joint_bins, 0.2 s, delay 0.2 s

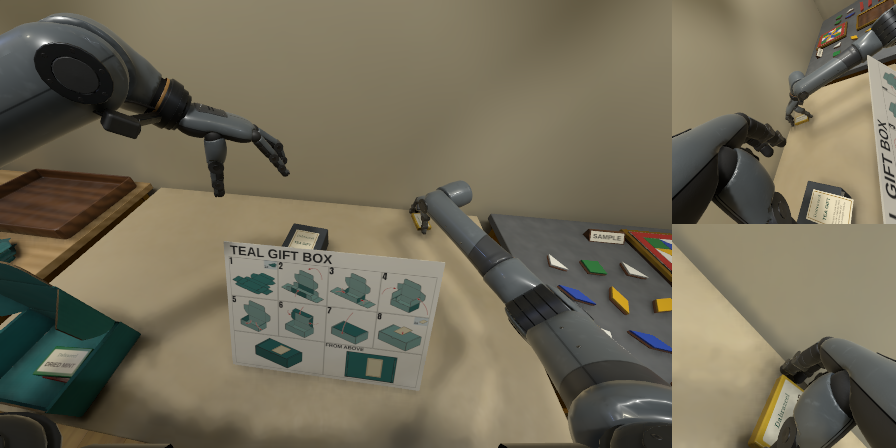R joints 40 35 -29 64 38 -54 16, 736 -312 797, 0 -1 -100, 100 7 0, 95, tips 16 -9 123, 29 101 125, 6 103 125, -18 103 121. L joints 55 89 -24 128 114 -66 -2, 479 153 1150, 5 -7 -100, -50 86 -9, 96, tips 17 13 122, 29 -106 123, 6 -107 124, -18 -107 121. Torso joints 622. Base. Head 0 45. Camera 131 0 1380, 71 0 -71, 0 -100 0

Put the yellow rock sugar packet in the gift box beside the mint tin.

128 128 128 128 128 128 128 214 128 130 128 128 126 128 128 126 128 128 126 128 128 128 128 128 128 128 128 255 128 128 128 128 128 128 128 128 128 128 128 128 128 128 128 128 128 128
